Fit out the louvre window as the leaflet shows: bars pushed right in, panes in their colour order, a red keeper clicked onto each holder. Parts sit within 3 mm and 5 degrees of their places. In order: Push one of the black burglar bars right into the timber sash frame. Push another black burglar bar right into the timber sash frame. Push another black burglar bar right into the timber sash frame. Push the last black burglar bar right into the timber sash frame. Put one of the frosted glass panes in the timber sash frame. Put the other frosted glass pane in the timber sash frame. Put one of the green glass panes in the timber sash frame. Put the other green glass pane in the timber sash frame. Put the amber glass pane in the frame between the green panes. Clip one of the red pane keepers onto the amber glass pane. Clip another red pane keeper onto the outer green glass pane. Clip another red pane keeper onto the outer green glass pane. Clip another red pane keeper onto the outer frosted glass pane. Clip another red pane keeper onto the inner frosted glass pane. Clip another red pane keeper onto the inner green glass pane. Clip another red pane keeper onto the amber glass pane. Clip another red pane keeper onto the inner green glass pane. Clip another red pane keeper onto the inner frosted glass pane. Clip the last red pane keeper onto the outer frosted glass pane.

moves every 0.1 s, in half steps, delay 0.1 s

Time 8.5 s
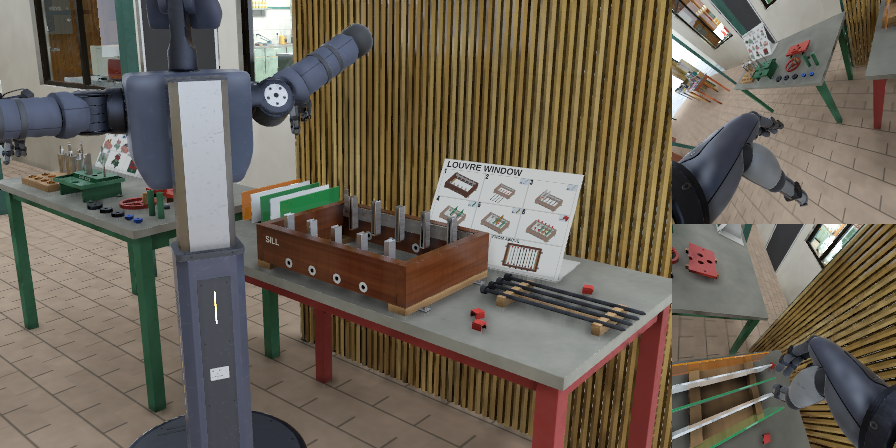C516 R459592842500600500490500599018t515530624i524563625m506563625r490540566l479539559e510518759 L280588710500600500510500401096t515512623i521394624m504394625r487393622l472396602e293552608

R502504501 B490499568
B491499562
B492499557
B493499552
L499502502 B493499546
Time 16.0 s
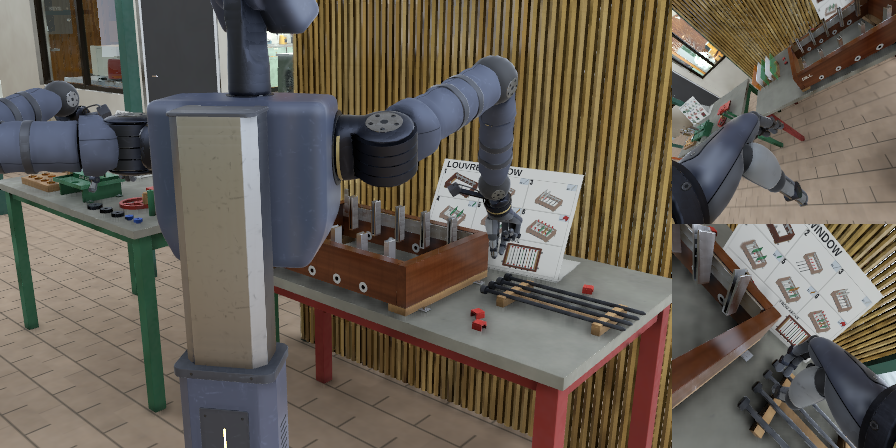C516 R598641662500600500548500588018t515530624i524563625m506563625r490540566l479539559e575532593 L372587634500600500453500412096t515512623i521394624m504394625r487393622l472396602e327552543

R506506501 L506502505 B516499437
B515499438
R501502498 B513499447
B510499461
R496500500 B505500481
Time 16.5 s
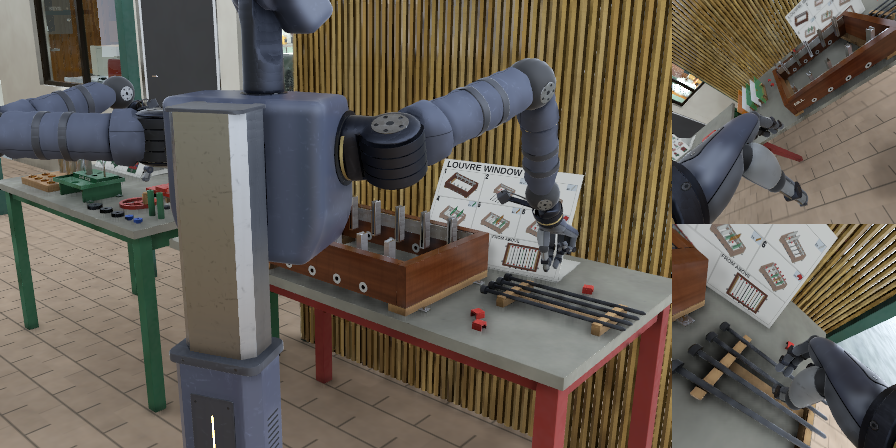C516 R625642638500600500565500576018t515530624i524563625m506563625r490540566l479539559e588532575 L399588658500600500436500423096t515512623i521394624m504394625r487393622l472396602e334552577

L495504497
R495500502
hold
hold
hold
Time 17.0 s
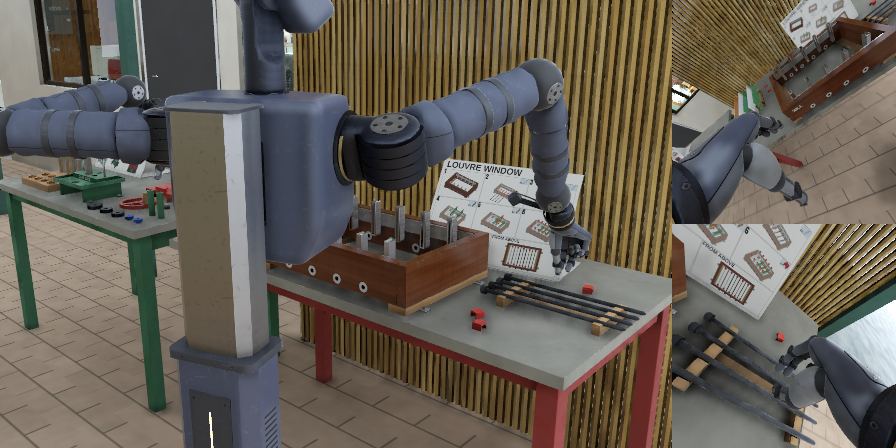C516 R628642633500600500568500573018t515530624i524563625m506563625r490540566l479539559e589532572 L402588660500600500433500426096t515512623i521394624m504394625r487393622l472396602e336552583

hold
hold
hold
R500474500e494474493
R500444500e490450482
